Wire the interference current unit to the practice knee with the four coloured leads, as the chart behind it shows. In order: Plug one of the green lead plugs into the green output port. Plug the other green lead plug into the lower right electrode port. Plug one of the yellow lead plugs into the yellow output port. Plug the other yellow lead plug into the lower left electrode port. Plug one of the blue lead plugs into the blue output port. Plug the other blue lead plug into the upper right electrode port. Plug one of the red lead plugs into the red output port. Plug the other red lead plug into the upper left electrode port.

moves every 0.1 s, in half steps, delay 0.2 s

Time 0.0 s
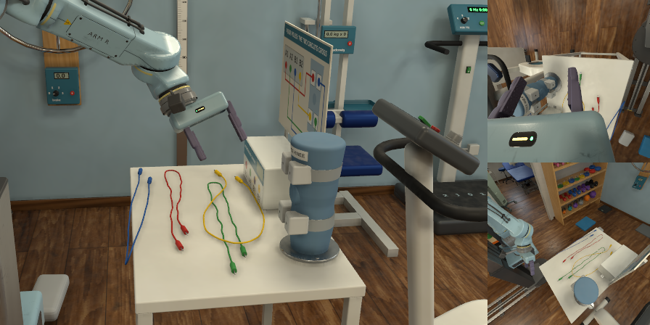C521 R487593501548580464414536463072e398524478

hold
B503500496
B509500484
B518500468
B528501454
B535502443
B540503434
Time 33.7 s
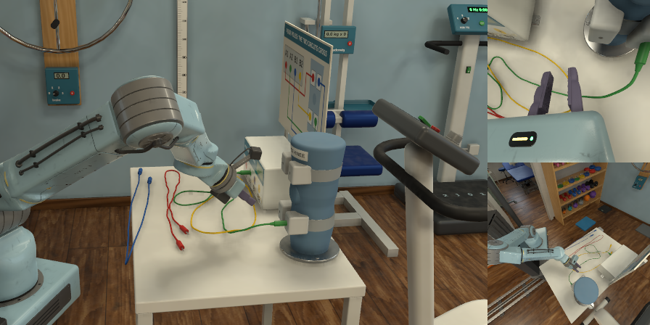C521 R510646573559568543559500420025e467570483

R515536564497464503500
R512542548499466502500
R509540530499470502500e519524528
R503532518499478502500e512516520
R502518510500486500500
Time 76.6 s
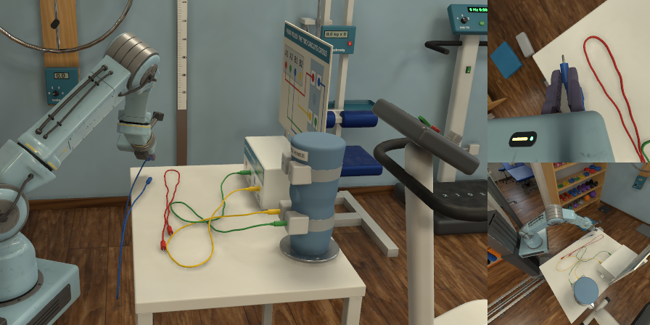C521 R440653662515574566598500478011e442565566

R561482462488532506500
R564492462489534504500
R564496462489534504500
R563500463493534502500
R566502463499534502500
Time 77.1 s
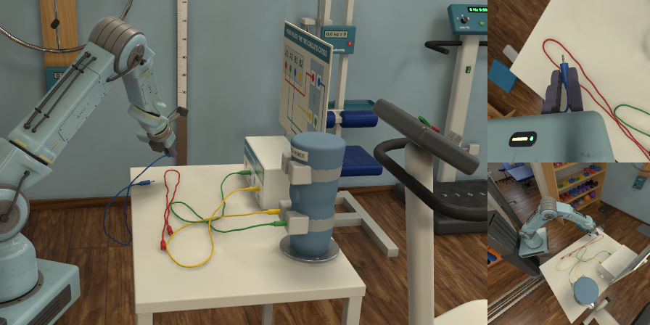C521 R459647650531581549585500447011e436555561

R566502463504534495500
R563502463506532492500e496496499
R560504466508532491500
R566510463508534491500
R563514463506532489500
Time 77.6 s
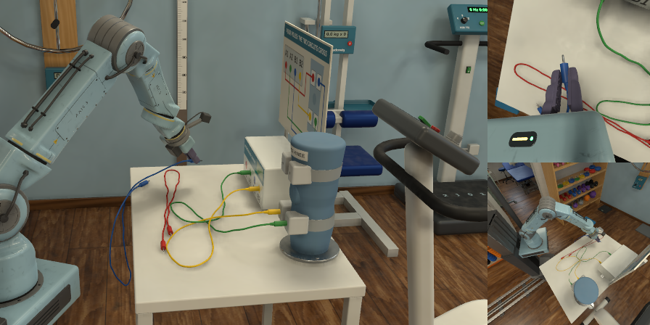C521 R474648641546579541566500425011e436555560

R563514463506532489500
R565516467506534489500
R564518475504534488500e517528517
R561520488503532487500
R557522497504528488500
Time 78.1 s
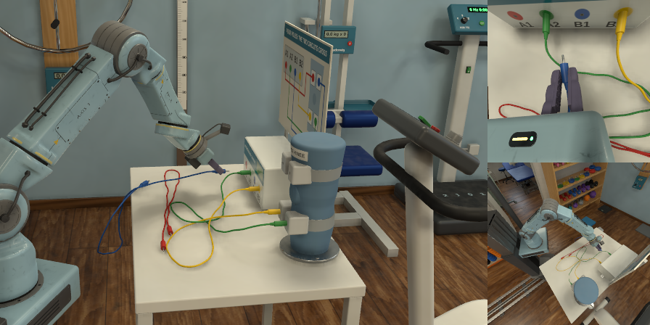C521 R492651632564572528539500408011e437557563

R542516503502522491500
R529510503499516494500
R514504501
R503502500501502498500
hold
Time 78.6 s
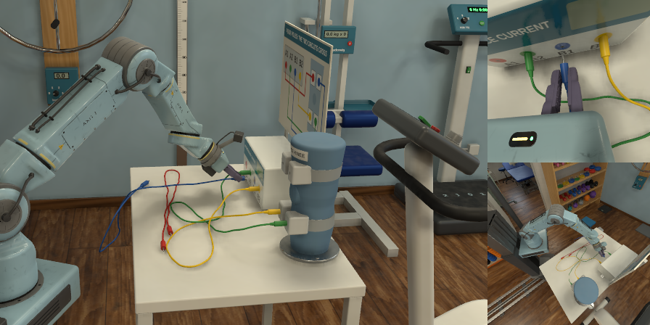C521 R504656631574566514519499402011e441567569

hold
hold
R500500500
hold
hold
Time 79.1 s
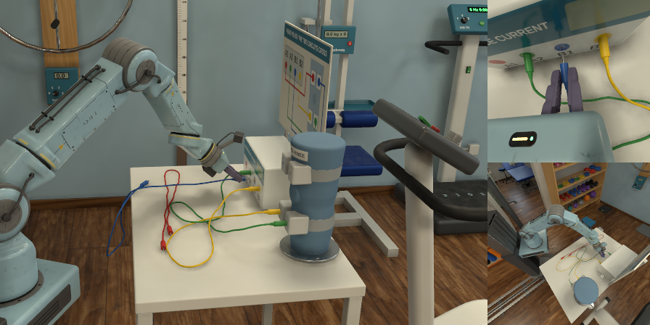C521 R504656631575565514519500402011e441567570

hold
R504502501
R506506502
R509506502
R510506503
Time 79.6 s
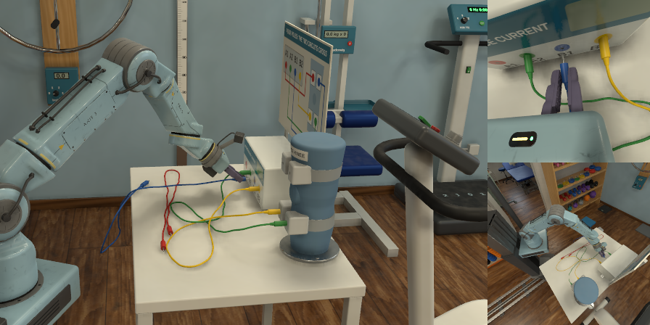C521 R505656631575565514519500402011e441567570

R512504502
R512504502
R512500502
R510500503
R512500502
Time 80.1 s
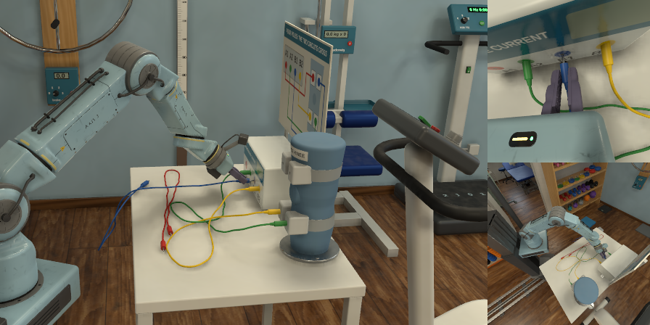C521 R507657632574565514519500402011e442569570

R513500503
R515500504
R515500504
R516502503
R519502505
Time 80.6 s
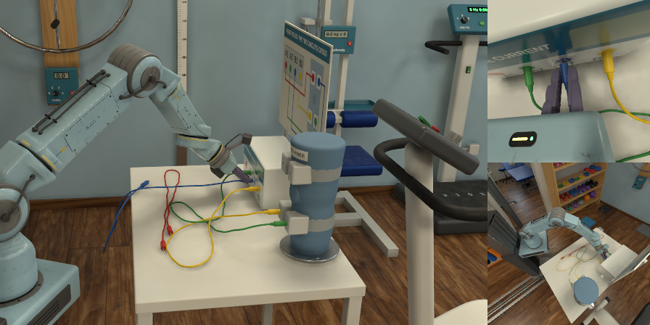C521 R510657632574566514518500402011e444571570

R516502503
R510502503
R506502502
R500500500
R497500500
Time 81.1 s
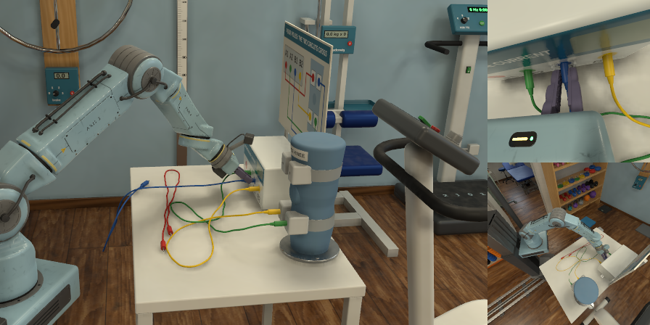C521 R511657632574565514519500402011e444571570

hold
hold
R497500500500500500510
R497500500500500500506
hold
hold
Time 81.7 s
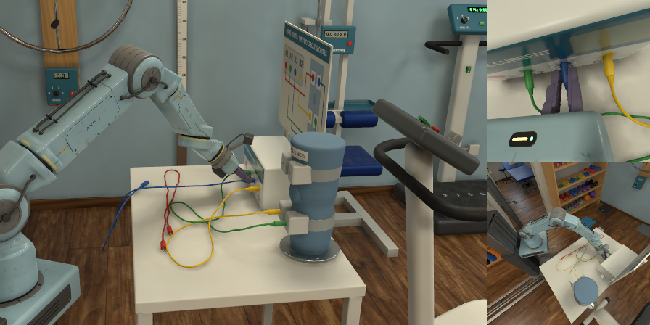C521 R511657632575565514519500402015e444571571

R497500500500500500515
R494496498
R484488495500498500500
R466476491500496500500
R448468491500492500500e478456480
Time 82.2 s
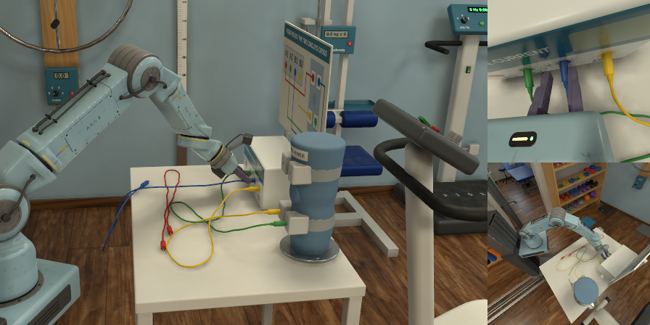C521 R510657632575565514519500402031e443570570

R427466498500484500500
R413470500500476500500
R403478502500472500500
R399486504500468500500
R399492504500468500500e473466479
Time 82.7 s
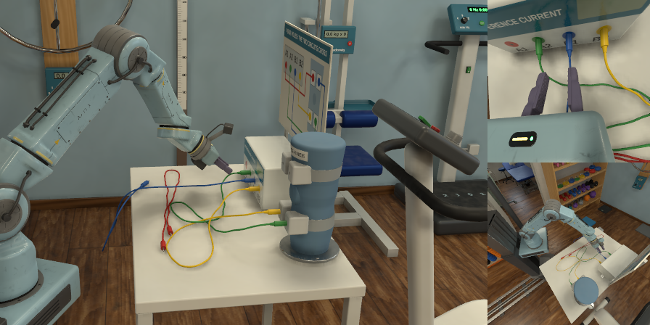C521 R494649631573565523530500405032e436558566

R398496505500468500500
R399498504500468500500
R397504504500468500500
R399508504500468500500
R401516505500468500500
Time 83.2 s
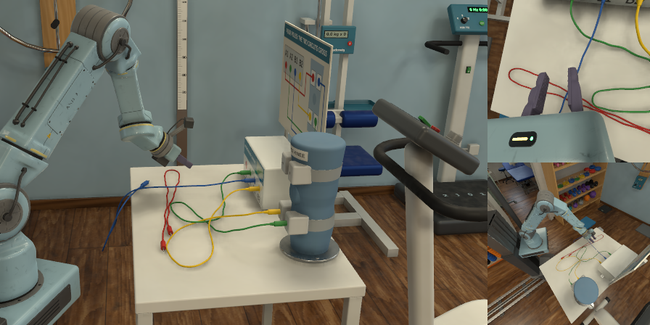C521 R463647632561564546560500420032e426548560

R404522505500468500500
R415532506502468501500
R443540511502470501500
R467544512500474500500e543536517
R487536510500480500500e555538505
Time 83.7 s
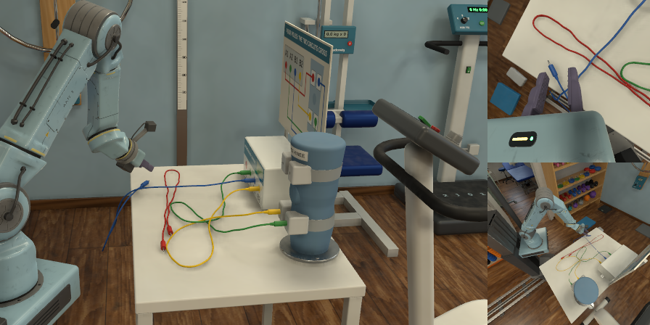C521 R440652633547564561579500439032e424548562

R499522507500488500500e549530496
hold
R502502501
hold
hold
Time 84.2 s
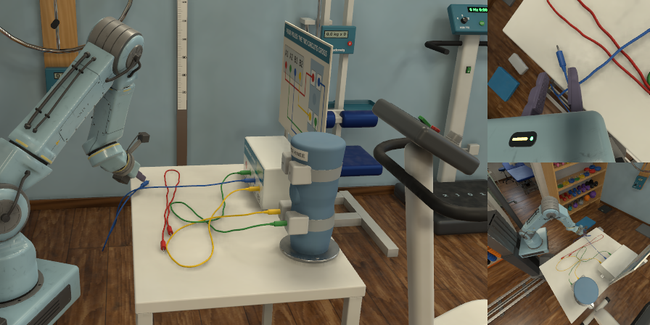C521 R436660635537564567588500452032e434556564

hold
R501506506500496500500e528516494
R503510515502490501500e557534487
R510518526502486501500e587560478
R511520532500482500500e597578472
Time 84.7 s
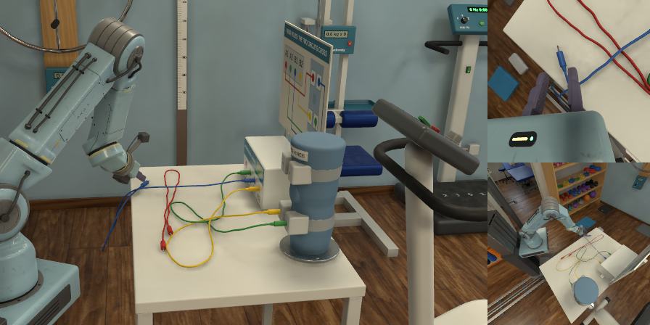C521 R435660636536564568589499454032e437558564

R510522529500484500500e582576478
R508522522502490501500e561566485
R504520514e540552491
R502514507e525536494
hold
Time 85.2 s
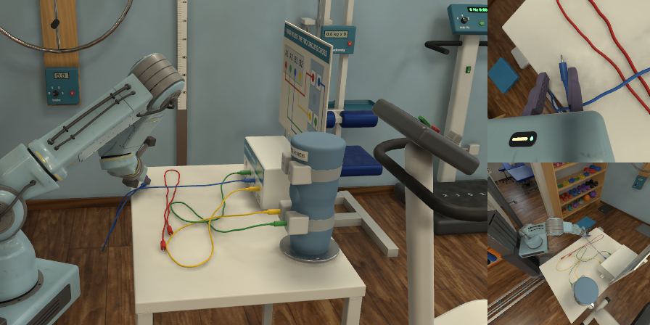C521 R438666643527564572594500465032e457575559

R500502500
hold
R500502500500500500468
hold
hold
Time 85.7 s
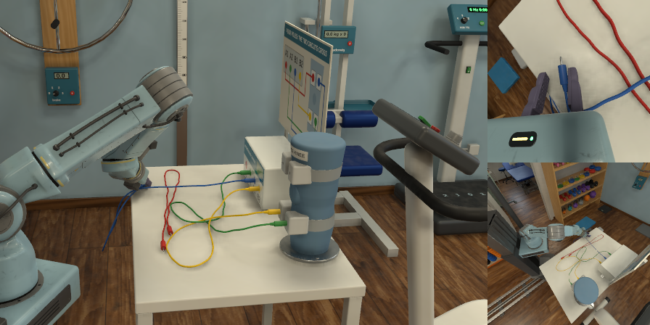C521 R438668644526564572594500465032e461580558

hold
hold
hold
hold
hold
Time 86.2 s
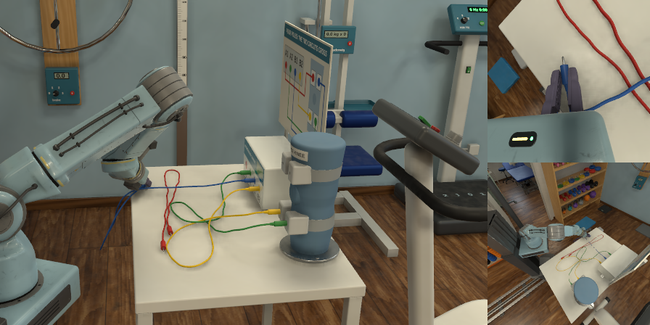C521 R438668644526564572594500465011e461580558

hold
hold
R501500498
R500492497500502500500
R499478494500506500500
R506460487500512500500
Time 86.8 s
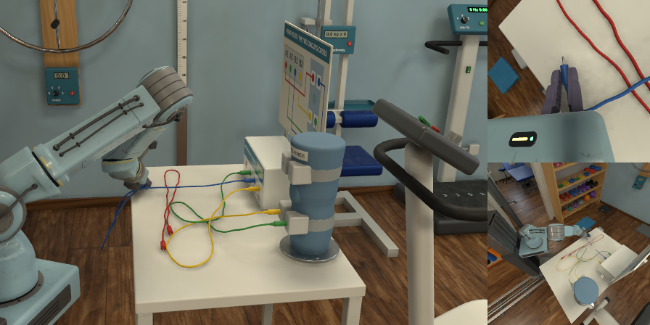C521 R438667643526564572594500465011e460579558

R514448476500516500500
R529448454500518500500
R543454437498520499500e498448442
R554460426498520499500e501454432
R560464422500520500500
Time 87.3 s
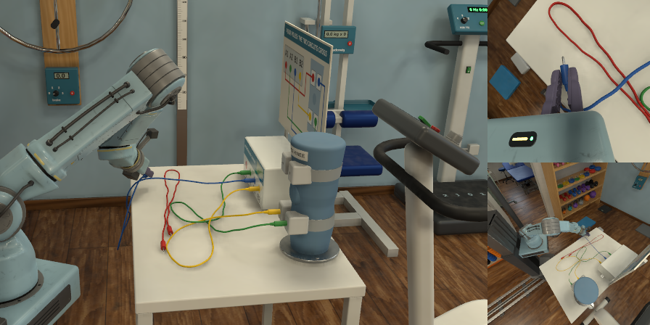C521 R441657638534564569589501455011e457569552

R561464421500520500500
R561464421500520500500
R561464418500520500500
R561466418500520500500e481460421
R561464418500520500500e477462423
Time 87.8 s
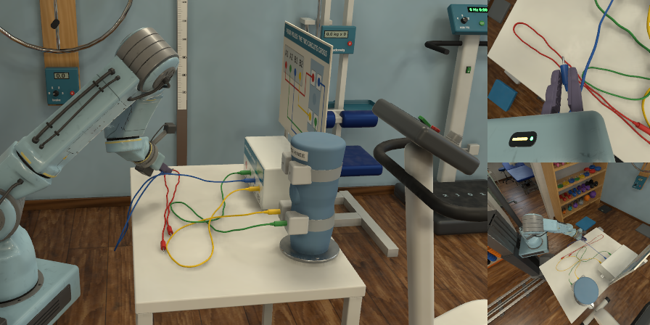C521 R458646616547564561579500439011e455556532

R562466419498520499500e471464428
R560466420498520499500e465464431
R560466420500520500500
R561464418500520500500
R561464418500520500500
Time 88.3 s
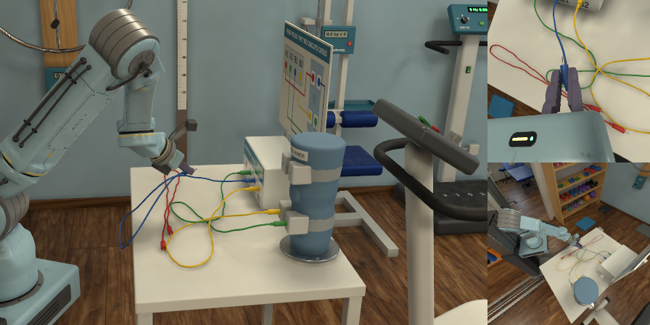C521 R474637594558564551566500425011e448545511

R562464416500522500500
R562466416500522500500
R561466418500520500500
R561466418500520500500e460482470
R561466418500520500500e462484477
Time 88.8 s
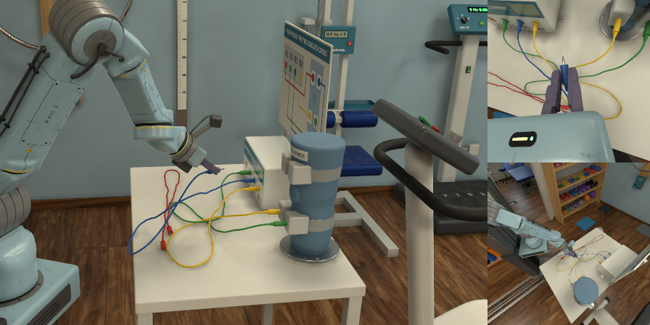C521 R491627571566564539550500414011e435537497

R562466419498520499500e466486488
R560470428498520499500e476490498
R562478442500520500500e493496505
R560488466500520500500e516504513
R557498487500518500500e530512517
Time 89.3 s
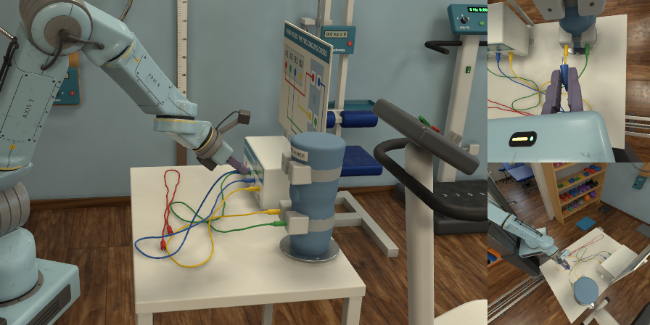C521 R507618549572564526533500406011e426533492

R542504498499514502500e530514514
R526504503499508502500
R512502502500504500500
R504500501
hold
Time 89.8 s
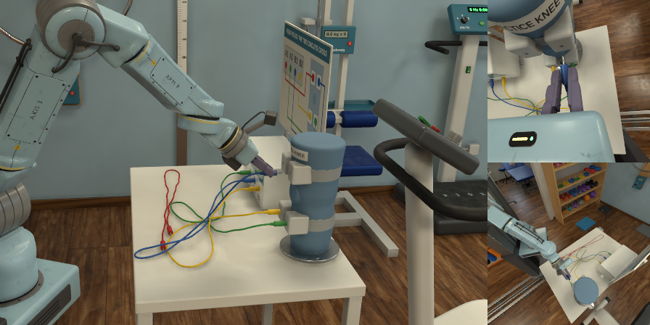C521 R521617545575565515519500402011e432536495

R499500502
hold
hold
R506502502
R512504502
R513504503
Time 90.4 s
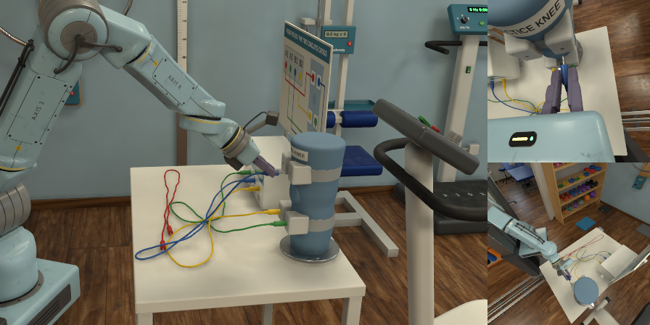C521 R521617545575564515519500402011e432536495

R512500502
R512498502
R510500500
R506500502
hold
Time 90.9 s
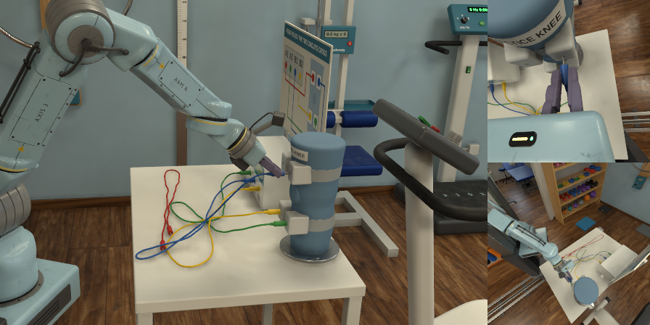C521 R524617545575564515519500402011e435537496

hold
R510500503
R519500502
R525500504
R525500504
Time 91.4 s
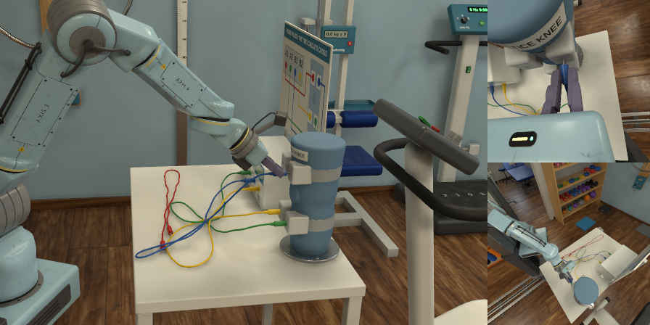C521 R526617546575565514519500402011e435537496

hold
hold
R507500501
R498500499
R497500500
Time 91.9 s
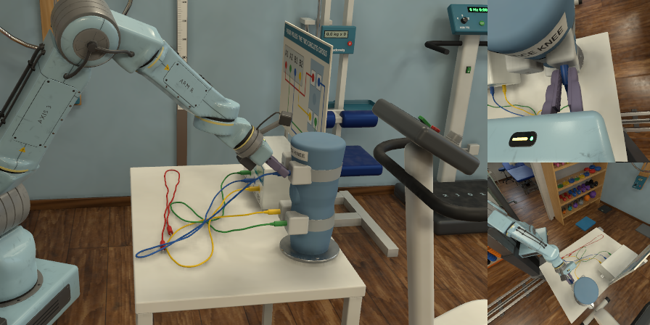C521 R527617546574565515519500402011e437538497

hold
hold
R496500499500500500510
R496500499500500500506
hold
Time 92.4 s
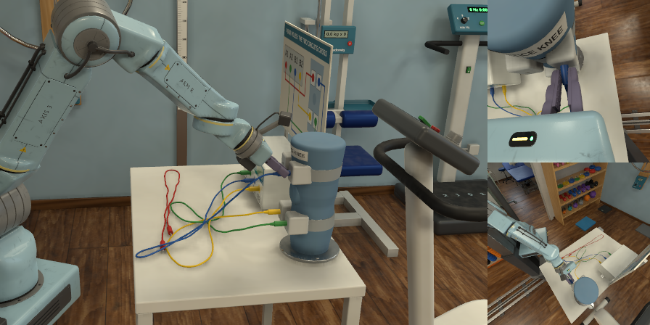C521 R527617546575564515519500402011e437538496

R502500501
R498498499500500500515
R494494498
R482486493500502500500
R468480492499504502500
R455482495499512504500
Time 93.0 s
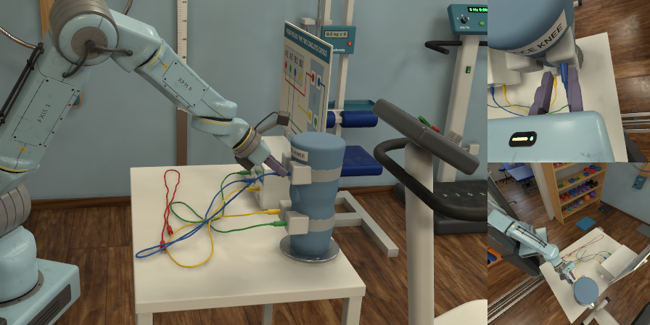C521 R526616546575564514519500402032e434536497

R451494504500520510500
R448506510499528514500e477488525
R447514511497532516500e491494524
R449520513499534517500
R449522516502534517500
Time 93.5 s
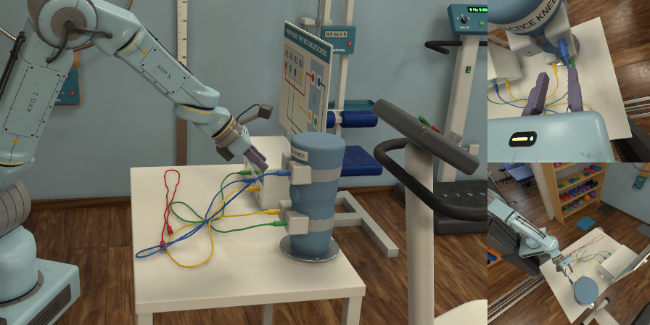C521 R513615546571570501502500400032e426532503

R451526517503534515500
R449530516503534515500
R448532517503534515500
R449532516505532517500
R448534517506534515500e524512514
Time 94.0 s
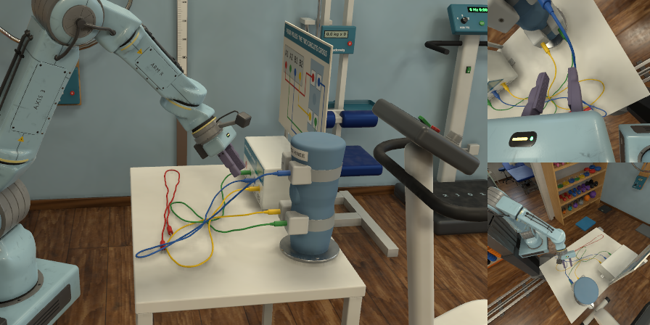C521 R500621550559579484473501404032e427532508

R448536517504534511500
R447538519503534505500
R447538519498534499500
R445538517494534495500
R447538519492532494500
